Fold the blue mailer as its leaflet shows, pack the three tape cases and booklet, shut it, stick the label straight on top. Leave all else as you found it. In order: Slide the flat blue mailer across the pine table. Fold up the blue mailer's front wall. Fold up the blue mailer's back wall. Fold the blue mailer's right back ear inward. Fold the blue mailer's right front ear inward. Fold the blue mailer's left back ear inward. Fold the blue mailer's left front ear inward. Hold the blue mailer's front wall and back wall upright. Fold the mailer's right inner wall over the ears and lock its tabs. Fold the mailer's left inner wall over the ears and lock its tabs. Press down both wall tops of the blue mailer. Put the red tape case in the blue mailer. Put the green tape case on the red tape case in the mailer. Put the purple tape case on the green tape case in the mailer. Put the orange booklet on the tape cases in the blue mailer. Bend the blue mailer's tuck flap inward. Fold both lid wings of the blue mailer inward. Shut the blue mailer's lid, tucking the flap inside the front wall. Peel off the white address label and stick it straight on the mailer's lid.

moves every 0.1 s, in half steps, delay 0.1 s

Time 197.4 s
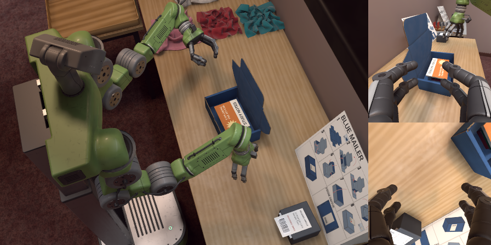C560 R527875416514599506537490592116t519434646i518566647m482566647r482434647e451840389 L497852528557533424419508443044t519530647i518471646m482470647r482530646e419832511

R500500498
hold
hold
hold
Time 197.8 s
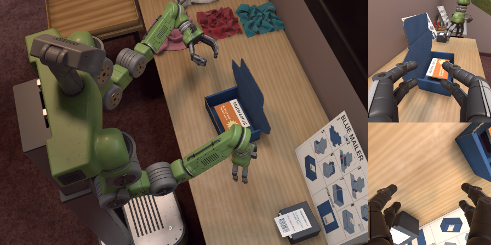C560 R527875415514599505535490593116t519434646i518566647m482566647r482434647e450841389 L498852529557533424419508442044t519530647i518471646m482470647r482530646e419832511

L498496496
hold
hold
hold
R513490507506458501500t500506501i500495500m500495500r500505500 L537464493
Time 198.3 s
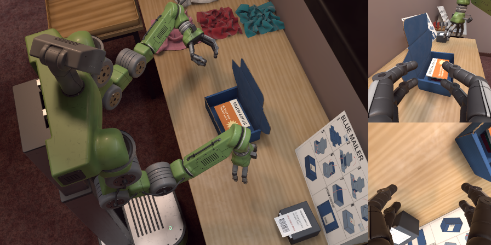C560 R527875415514599505535490593116t519434646i518566647m482566647r482434647e450841389 L497852528557533424419508442044t519530647i518471646m482470647r482530646e419832511

R528482516510414501500t500511501i500489500m500489500r500511500 L577430487
R536480517514400497500t500511500i500488500m500488500r500512500 L593418486
R536480517517400492500t500508500i500488500m500489500r500512500 L587424486
R534478517519400486500t500505500i500488500m500488500r500512500 L553450489
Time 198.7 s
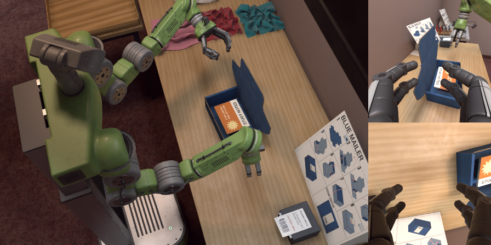C560 R533871419507598520476483595094t519445647i518555647m482555647r482445647e458839389 L513839526556533424418508443044t519530647i518471646m482470647r482530646e427826514

R532476517520400482500t500504500i500488500m500488500r500512500
R530476519522402478500t500505500i500488500m500488500r500512500 L496494498
R530476519526404474500t500507500i500488500m500488500r500512500
R532478519527406469500t500509500i500488500m500488500r500512500
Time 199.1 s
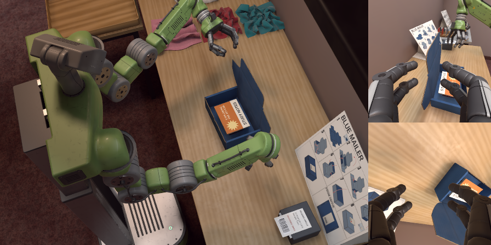C560 R541866425497592539411480541071t519452647i518539647m482540647r482461647e472836388 L517834525557533424419508443044t519530647i518471646m482470647r482530646e431823515

R534480519529408465500t500509500i500495500m500495500r500505500
R534480517531412461500t500509500i500495500m500495500r500505500
R530480517531420461500t500511500i500497500m500496500r500504500
R517486511520452474500t500503499i500493499m500493499r500507499
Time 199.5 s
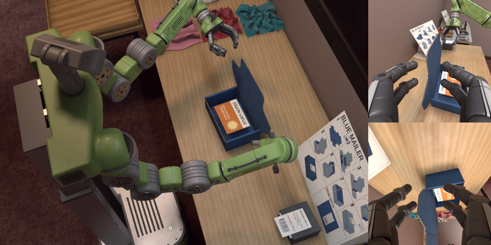C560 R548862429490584553402501480055t519462647i518533647m482533647r482467647e480835387 L518835525557533424419508442044t519530647i518471646m482470647r482530646e431823515

R504494502509484489500t500512498i500480495m500479495r500521495
Rt500504500i500499500m500499500r500501500
Rt500509499i500493499m500493499r500507499
Rt500499501i500510502m500510502r500490502
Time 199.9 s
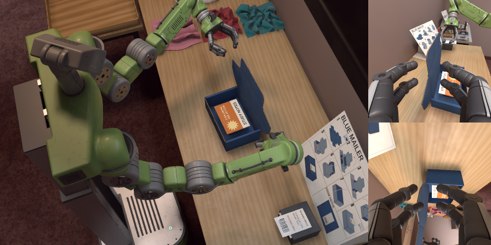C560 R549861430489581557406510467035t519471646i518522645m482522645r482478645e484835387 L518834525557533424419508442044t519530647i518471646m482470647r482530646e431823515

hold
R498500500 L500500498
R496500500 L500500498
Rt500499500
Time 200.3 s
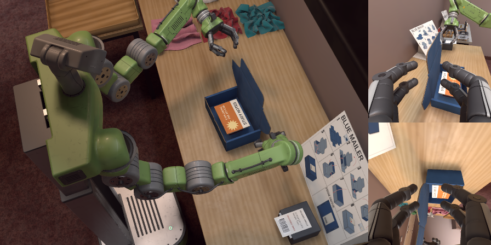C560 R549861431489581557406510467043t519471647i518529646m482529646r482471646e483835387 L518835525557533424419508442044t519530647i518471646m482470647r482530646e431823515

hold
hold
L514506479t500495500i500505500m500505500r500495500
L530516457
L536520449t500495500m500505500
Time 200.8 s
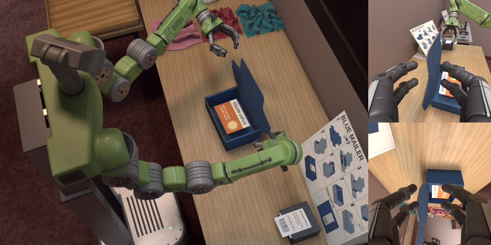C560 R549861431489581557406510467044t519470647i518530646m482529646r482471646e483835387 L519835524557533424419508442042t519529647i518471646m482471647r482529646e431824515

L536520449500498502500t500495500i500505500m500505500r500496500
L534518449t500495500i500504500m500505500r500496500
L530518453t500495500i500504500m500505500r500496500
L519510470t500495500i500504500m500505500r500496500
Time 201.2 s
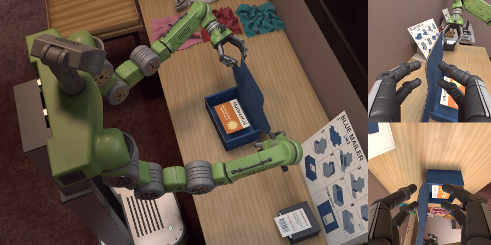C560 R549861430489581557406510467044t519470647i518530646m482529646r482471646e483835387 L527840513557533425419507442029t519522647i518477646m482477647r482523646e434828509

Lt500495500i500504500m500505500r500496500
Lt500495500i500504500m500505500r500496500
Lt500495500i500504500m500505500r500496500
Lt500495500i500504500m500505500r500496500
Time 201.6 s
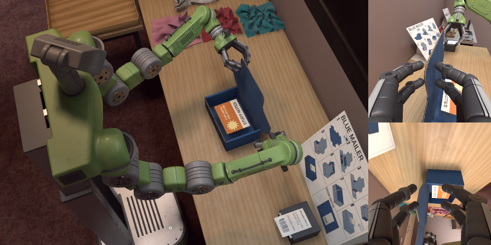C560 R549861431489581557406510467044t519470647i518530646m482529646r482471646e483835387 L530842509557533425419507442018t519516647i518482646m482483647r482519646e435829508

Lt500495500i500504500m500505500r500496500
Lt500495500i500504500m500505500r500496500
L496498498502500496500t500495500i500504500m500506500r500496500
L483500493518502472500t500495500i500505500m500506500r500496500
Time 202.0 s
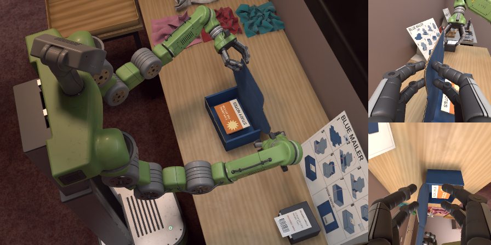C560 R549861430489581557406510467044t519470647i518530646m482529646r482471646e483835387 L530842509557533425419508442006t519509647i518487646m482489647r482514646e434829507

L469504489535506447500i500505500m500501500r500496500
L461510485544508436500t499500500i500501500r500496500
L463514485544508434500t499498499i500505498m500504498r500497499
L467520485544510434500t500493496i500513494m500512495r500489495
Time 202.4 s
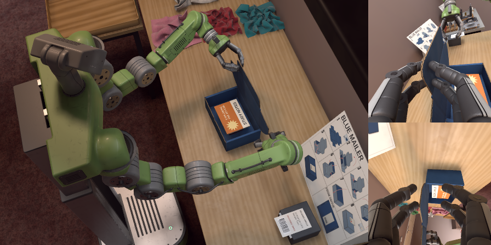C560 R549861431489581557406510467044t519470647i518530646m482529646r482471646e483835387 L525842508565529430426545450003t519505647i518487648m482492647r482512647e426837502

L469526487542512434500t500488494i500522490m500519491r500481491
L475532490540516432500t500488494i500525489m500518491r500479490
L479538494538518432500t500491496i500524489m500517491
L486540495534520433500t500492496
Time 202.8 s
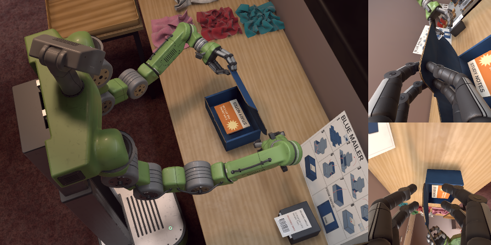C560 R549861430489581557406510467044t519470647i518530646m482529646r482471646e483835387 L518845505571516431458587476000t518500644i518486647m482496645r482512647e418848497

L490540497532520433500
R500500500 L494540499530518431500i500522490r500483491
L496538498526516433500r500484492
L496526498514510459500
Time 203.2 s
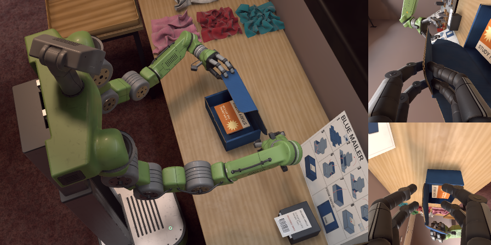C560 R549861430489581557406510467044t519470647i518530646m482529646r482471646e483835387 L516852504564497423507600502000t519501645i518488647m482495645r482509646e420853499

Lt500489494i500520491r500485493
hold
hold
L502496500492498525500t500494497i500510496m500510496r500493497
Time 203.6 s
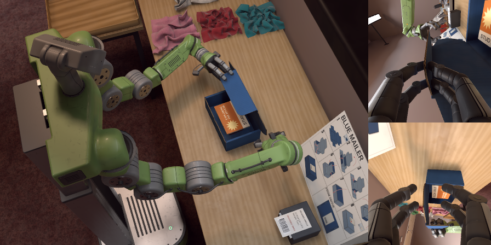C560 R549861430489581557406510467044t519470647i518530646m482529646r482471646e483835387 L515854504560490421526596508000t519502646i518488647m482495645r482509646e422854501

L506486501484494548500t500501500i500500499m500501500r500499500
L508482501481490554500i500499500m500499500r500501500
L508480501479488554500t500502500i500499500m500499500r500502500
L512480501477488554500t500502500i500499500m500499499r500503500
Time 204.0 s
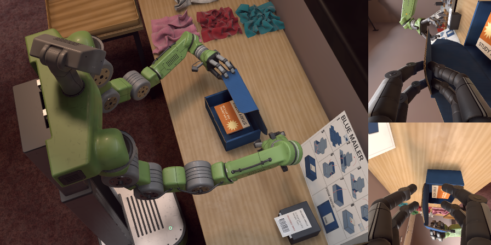C560 R549861430489581557406510467044t519470647i518530646m482529646r482471646e483835387 L517851505566500425500600500002t519503646i518486647m482493646r482509646e420853499

L516478503477488554500t500503500i500498499m500499499r500503500e506472501
Re506504501 L516478505475488552500t500511500i500492499m500492500r500509500e510470505
L513476511476488548500t500517501i500486499m500485501r500514501e513472507
Re502506500 L488478527483492532500t500520501i500484500m500481501r500518501e505478514
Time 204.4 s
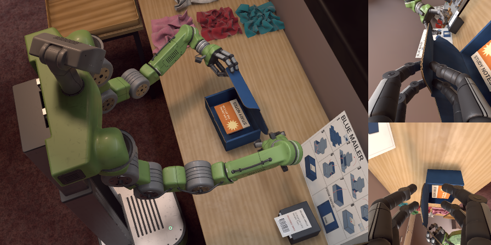C560 R549861430489581557406510467044t519470647i518530646m482529646r482471646e484835387 L520847506569514430462590481009t519508646i518483647m482490646r482513646e420848498

L462476546491496515500t500516501m500485501r500515501
L451482553497498508500t500509500i500495500m500491500r500508500
L454484550502500504500i500501500r500502500
L468490543523508490500i500502500
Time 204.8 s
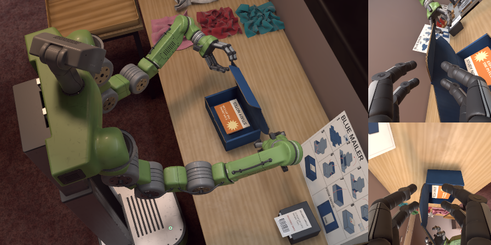C560 R549861430489581557406510467044t519470647i518530646m482529646r482471646e484836387 L514843516570521431448580471046t519529647i518468647m482471647r482531647e419843503

L483498536550518473500
L497504530565528464500
L502508526571532461500
L504510524573536461500
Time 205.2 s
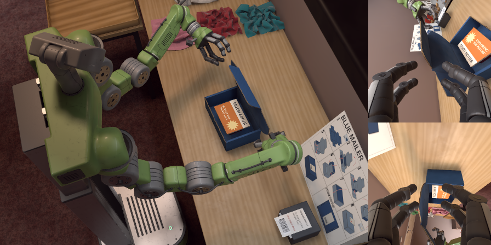C560 R549861430489581557406510467044t519470647i518530646m482529646r482471646e484836387 L511843523566531431461592504044t519530647i518470647m482470647r482531647e422841508

L504510522571540461500
L504508522569544462500
L506510522567546462500
L506510524563550462500
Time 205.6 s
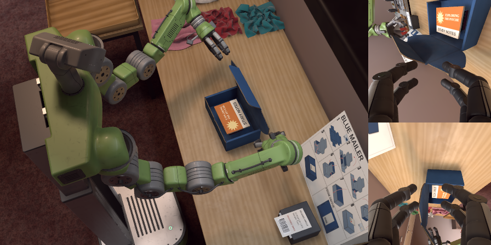C560 R549861431489581557406510467044t519470647i518530646m482529646r482471646e484836387 L512847529556550434504578563044t519530647i518470647m482470647r482531647e429837515

L506510524561552464500
L506508522559556465500
L504508522557558467500
L504510522555562467500
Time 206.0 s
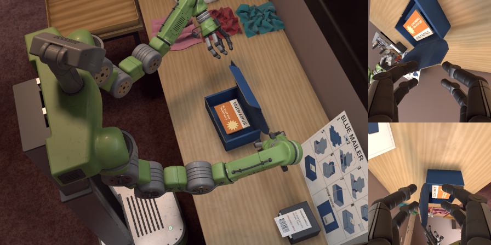C560 R549861431489582557406510467044t519470647i518530646m482529646r482471646e484836387 L513849534547563438546543578044t519530647i518470647m482470647r482531647e434834518

Re502502500 L506510522553566469500e531472511
L508512519550568471500
R502498502498500502500 L514516517544564476500
R524492518495498514500 L521524512522542498500
